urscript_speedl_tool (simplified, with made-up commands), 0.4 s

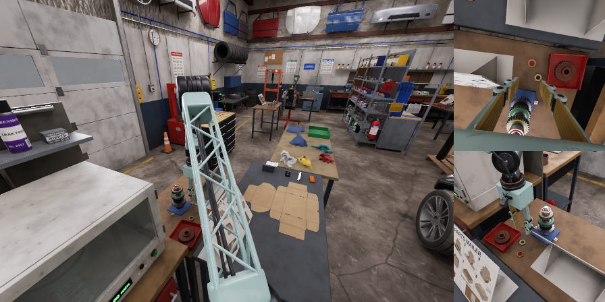R -220 776 948, -4 100 2, -39 0 -92, 62. Camera 989, 0 43 90, 100 0 0

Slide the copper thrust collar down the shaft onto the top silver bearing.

speedl(in_tool([0.094, 0.009, 0.215, 0.00, 0.05, 0.00]), a=5)
rq_move(165)
